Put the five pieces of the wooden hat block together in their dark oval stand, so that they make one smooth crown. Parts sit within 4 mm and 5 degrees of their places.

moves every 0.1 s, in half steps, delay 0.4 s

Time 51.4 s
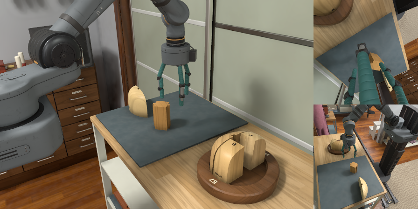C526 R510608487500600500427500432096e475498456

R421500595500508500500
R421500595502510501500
R423500592502510501500
R429500584503508499500
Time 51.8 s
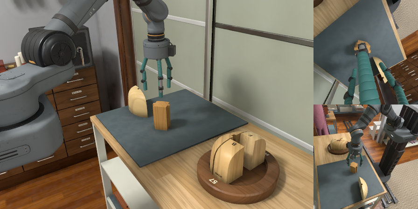C526 R492608508500600500423500437096e464501469

R439504573501506498500
R459512549500508500500
R481520526502510501500
R495516511
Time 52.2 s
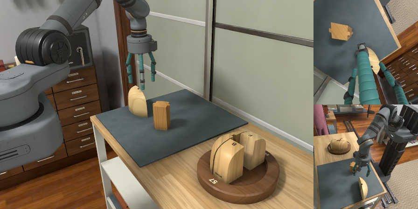C526 R475608528499600500418499443096e453509480

hold
hold
hold
hold
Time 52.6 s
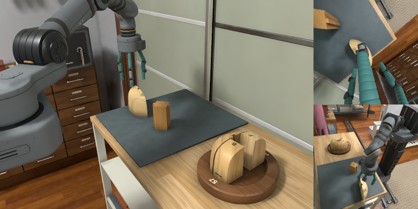C526 R466611539500600499415500448096e447517487

R500518500
R498538499
R496556500
R497562501500502500500
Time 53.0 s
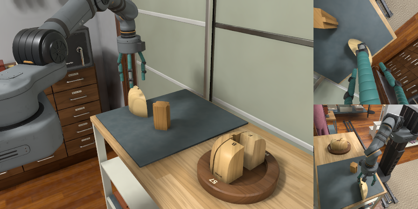C526 R465611539500600500414500449096e447518487

R499562502
R502556501501500498480
R502546501
R500534500
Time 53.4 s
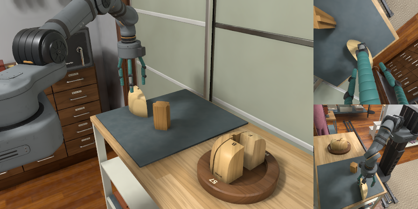C526 R465618539500600500414500448096e447521488

R500518500
hold
R500500500
hold
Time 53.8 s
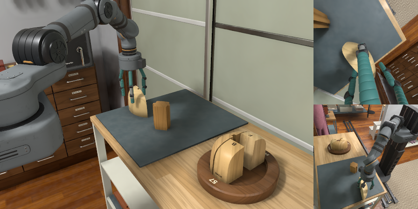C526 R465631539500600500414500449092e447529491

hold
hold
R500500500500500500460
R500500500500500500460
R500500500500500500460
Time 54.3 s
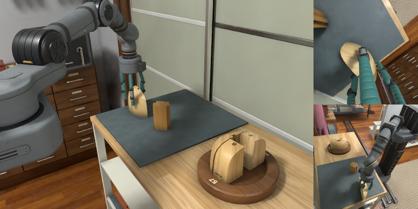C526 R465633539500600500414500449077e447531491

R500500500500500500460
R498500499499500502460
R498500499499500502490
R498502499500500500490
R498502499500500500490
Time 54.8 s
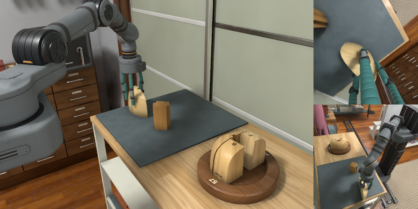C526 R465633539500600500414501449060e447531491

hold
hold
hold
hold
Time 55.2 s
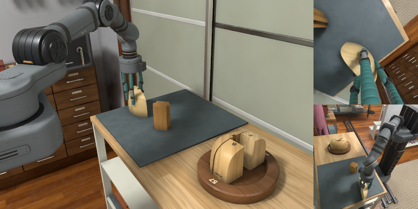C526 R465633539500600500414500449057e447530491

R500476500499494502500
R500448500499490502500
R503414504503484499500
R501390498501480498500
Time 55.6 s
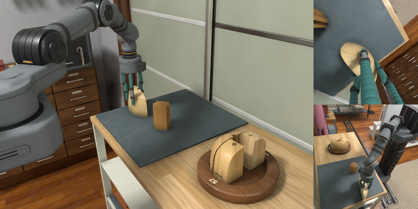C526 R465633539500600500414500449057e447531491

R503376493500476500500
R513378486500472500500
R538402458500466500500
R560430429500464500500
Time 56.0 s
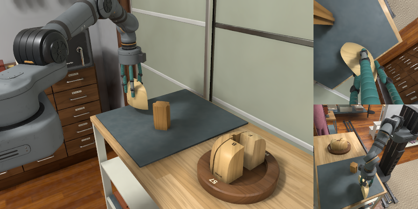C526 R465620539500600501419500442057e447524489

R578462406500466500500
R583484400499466502500
R582494397497466501500
R581494399498466499500
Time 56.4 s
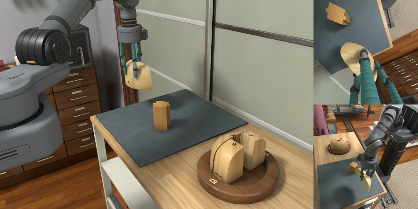C526 R470598533500600500434501425057e448508482

R581494399500468500500
R581494399500468500500
R581494399500468500500
R581494399500466500500
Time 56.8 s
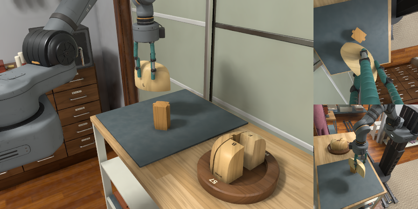C526 R487595512500600500456500410057e458497468

R580494401500466500500
R579494400498468499500
R580494401499468497500
R580494401501466498500
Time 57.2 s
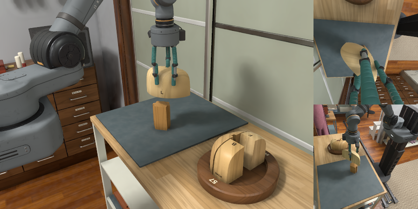C526 R505594491500600501479500402057e469491455

R581496399500466500500
R581496399500468500500
R580494401500468500500
R580494401501466498500
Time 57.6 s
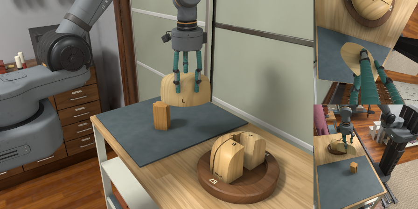C526 R522593469500600500504500400057e480490441

R580494401501466498500
R579496398501466498500
R581496399501468498500
R580498401499468497500
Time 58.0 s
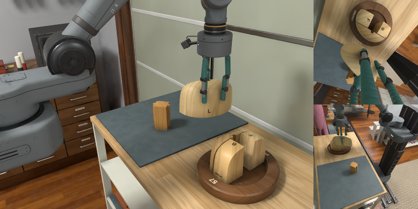C526 R540592448499600500529500404057e491492428

R580506403499466497500
R573522411501468498500
R552560438501476498500
R527596471499486497500
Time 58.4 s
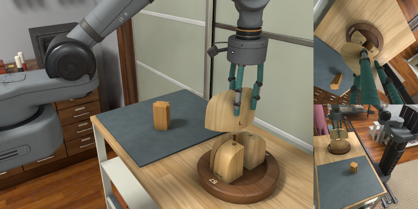C526 R557592426499600500551501414057e503498414

R504608500499494497500
R494598513
R491572514
R491548509
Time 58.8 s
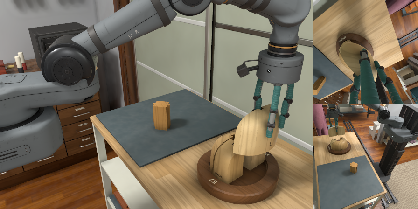C526 R570601410499600500568501426057e514511402

R495524506
hold
hold
hold
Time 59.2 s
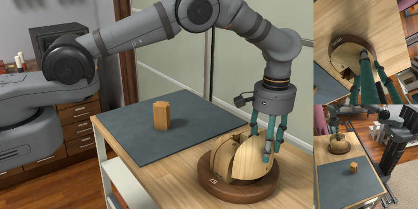C526 R570620412500600500569500427057e518520403

hold
R492506507
R489514515499502502500
R490518513
R494516508
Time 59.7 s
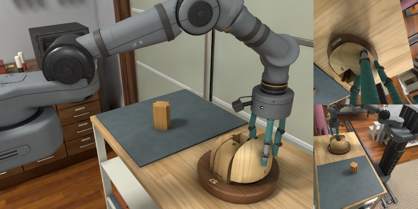C526 R569622412500600500569500427057e518521404

R496516505
R497514501500500500500
R497516501
R499516502
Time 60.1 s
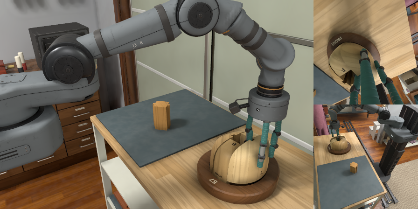C526 R568626414499600499568500427057e518522406

hold
R500504500
hold
hold
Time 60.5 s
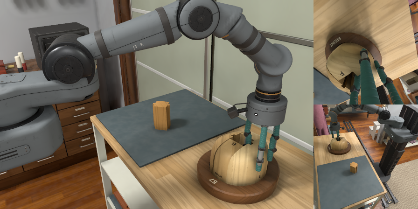C526 R567629415500600499568499426057e518524406

R502500501500500500500
hold
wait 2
R500498500
hold
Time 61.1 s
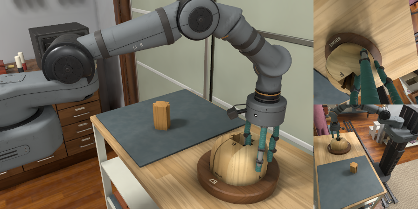C526 R567630415500600499568499427057e518525407

hold
hold
hold
R500500500500500500512
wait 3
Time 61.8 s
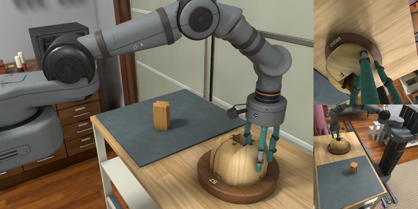C526 R568630415500600499568499427057e518524407

hold
hold
hold
hold
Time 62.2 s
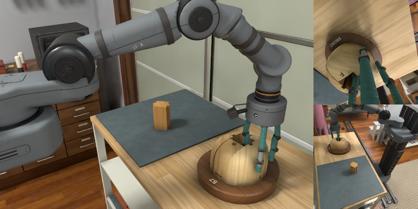C526 R568629415500600499568499427069e518524407

R500480500502502501509
R497454501502506501500
R493426506500510500500
R484414519500512500518
R461430550499514502500
R437458581499514502500
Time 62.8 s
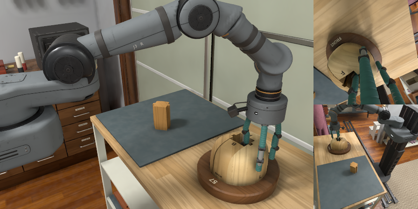C526 R568627415500600500567500426074e518524406

R426480600499514502500
R422488603499514502500
R422490598499514502500
R422490598499514502500
